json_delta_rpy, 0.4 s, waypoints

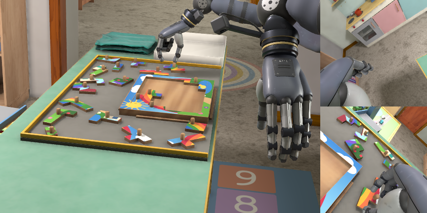R 320 -551 79, 3 4 -100, 98 -20 2, 17, tips 15 24 125, 15 69 125, 6 44 74, -10 41 65, -22 39 59. L 359 430 231, 0 0 -100, -17 -99 0, 96, tips 15 12 123, 21 -106 124, 4 -106 125, -13 -107 122, -28 -104 102. Base. Camera 707 1186 595, -19 -91 -37, -98 19 5

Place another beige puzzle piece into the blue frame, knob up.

{"right": {"position": {"x": 27.3, "y": -44.0, "z": 0.1}, "rotation": {"roll": -1.0, "pitch": 0.4, "yaw": -25.3}, "thumb": {"thumb_x": -0.1, "thumb_y": 0.1, "thumb_z": 0.0}, "index": {"index_x": -0.1, "index_y": -0.5, "index_z": 0.0}, "middle": {"middle_x": -0.1, "middle_y": 0.1, "middle_z": 0.3}, "ring": {"ring_x": 0.0, "ring_y": 0.0, "ring_z": 0.1}, "little": {"little_x": 0.2, "little_y": 0.0, "little_z": 0.0}}, "left": {"position": {"x": 0.0, "y": 0.1, "z": -0.1}}}
